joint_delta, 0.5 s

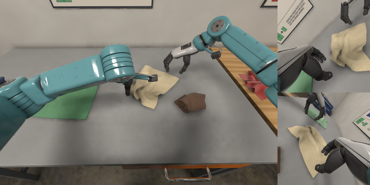R joints 89 31 -63 59 100 -75 -52, 646 -170 899, 2 5 -100, 26 96 5, 46, tips 15 16 124, 21 77 126, 4 77 126. L joints 84 19 -70 113 36 -109 83, 524 48 907, 4 1 -100, -99 -14 -4, 46, tips 15 -16 124, 21 -77 125, 4 -77 125. Torso joints 205. Base. Head 0 49. Camera 191 0 1255, 66 0 -75, 0 -100 0

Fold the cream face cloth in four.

R519414496332516448350499t500500500i500500500m500500500 L607344342336580559673501t500500500i500501500 B500500500
